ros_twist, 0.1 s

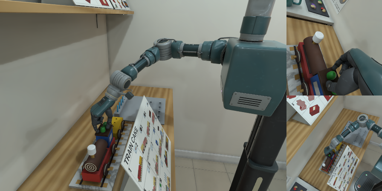R 554 145 160, 0 1 -100, 56 83 1, 18, tips 15 24 124, 15 70 126, 6 43 74, -10 41 65, -21 39 59. Base. Camera 191 674 615, 29 -86 -43, -94 -33 3

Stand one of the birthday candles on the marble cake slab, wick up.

twist: {linear: {x: 0.006, y: 0.003, z: 0.017}, angular: {x: 0.00, y: 0.00, z: 0.00}}
gripper: {position: 0.017}
thumb: {thumb_x: 0.000, thumb_y: 0.000, thumb_z: 0.000}
index: {index_x: 0.000, index_y: 0.000, index_z: 0.000}
middle: {middle_x: 0.000, middle_y: 0.000, middle_z: 0.000}
ring: {ring_x: 0.000, ring_y: 0.000, ring_z: 0.000}
little: {little_x: 0.000, little_y: 0.000, little_z: 0.000}
cmd_vel: {linear: {x: 0.000, y: 0.000}, angular: {z: 0.00}}
